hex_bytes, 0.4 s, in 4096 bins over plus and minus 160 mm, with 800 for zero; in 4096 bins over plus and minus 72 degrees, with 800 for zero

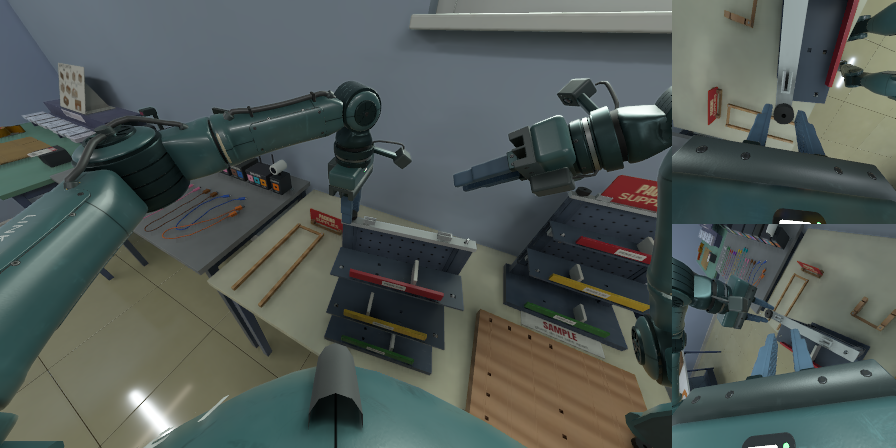R 209 190 313, -61 64 46, 79 50 35, 20. L 32 307 380, 1 100 1, -42 2 -91, 33. Base. Head 0 42. Camera 639, 0 67 74, 100 0 0

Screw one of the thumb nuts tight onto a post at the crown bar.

800800800800800800D107FE7FA8008007FD287B3D800800800800800
